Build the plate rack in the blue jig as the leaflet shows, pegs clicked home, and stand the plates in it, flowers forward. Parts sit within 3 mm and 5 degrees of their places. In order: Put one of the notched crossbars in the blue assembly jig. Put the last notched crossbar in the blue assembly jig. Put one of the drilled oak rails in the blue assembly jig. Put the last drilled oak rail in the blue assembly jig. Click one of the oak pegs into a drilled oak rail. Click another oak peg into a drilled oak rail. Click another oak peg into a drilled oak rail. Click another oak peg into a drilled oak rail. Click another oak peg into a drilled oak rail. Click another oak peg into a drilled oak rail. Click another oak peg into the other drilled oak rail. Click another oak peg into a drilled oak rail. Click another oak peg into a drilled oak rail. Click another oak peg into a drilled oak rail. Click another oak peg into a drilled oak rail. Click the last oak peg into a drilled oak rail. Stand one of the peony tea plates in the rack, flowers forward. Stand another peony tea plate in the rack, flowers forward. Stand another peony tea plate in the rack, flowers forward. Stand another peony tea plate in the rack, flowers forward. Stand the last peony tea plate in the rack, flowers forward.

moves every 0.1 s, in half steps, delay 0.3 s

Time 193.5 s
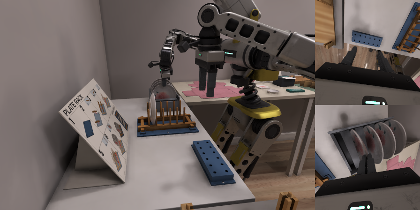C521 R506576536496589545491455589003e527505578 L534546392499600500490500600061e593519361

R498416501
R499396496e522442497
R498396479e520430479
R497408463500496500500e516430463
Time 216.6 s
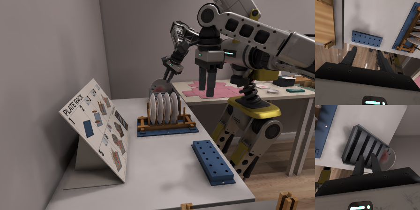C521 R508566530465588533437452561020e531493577 L534546392499600500490500600061e593519361

R484500605499552498500
R481500602497552499500
R486500587497544499500e535520537
R492500563500532500500
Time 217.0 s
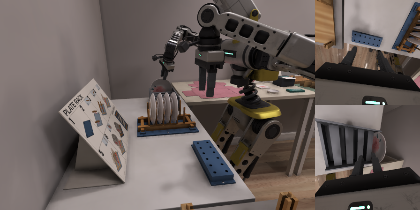C521 R505567553482589542465454581023e540499593 L534546392499600500490500600061e593519361

R495500535501518502500
R496500515
hold
hold
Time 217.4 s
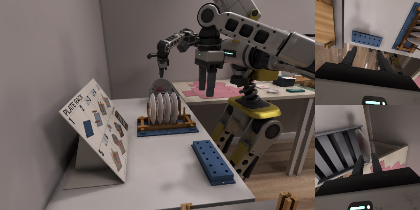C521 R502567569495590544490455589023e548504601 L534546392499600500490500600061e593519361

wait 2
R501520509499500498500
R501540519e503534512
R500546522
R498538518500500500477
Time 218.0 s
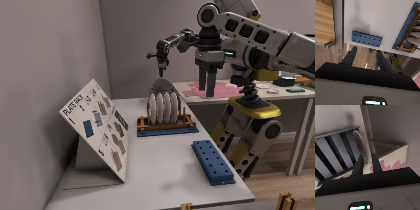C521 R502567570495589545491455589023e548504602 L534546392499600500490500600061e593519361

R499522510
R501508504
hold
R500498500
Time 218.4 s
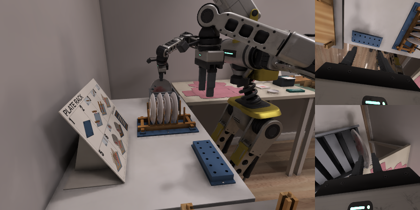C521 R502575574496590544491456589021e549510604 L534546393499600500490500600061e593519361

R500476500
R500446500
R500414500
R500394500
